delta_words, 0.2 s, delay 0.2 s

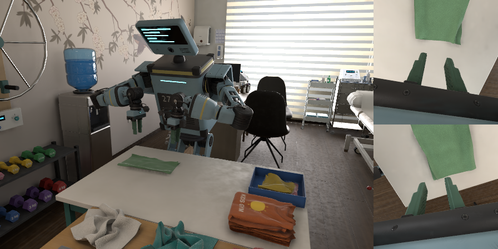R -264 459 1411, 4 100 -6, -46 -4 -89, 33. L -51 461 1278, -7 100 -1, 45 4 89, 33. Base. Camera 1420, 0 28 96, 100 -2 0

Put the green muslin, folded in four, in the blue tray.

R right 37 down 2 away 2 cw 10 L left 7 down 3 near 19 cw 10
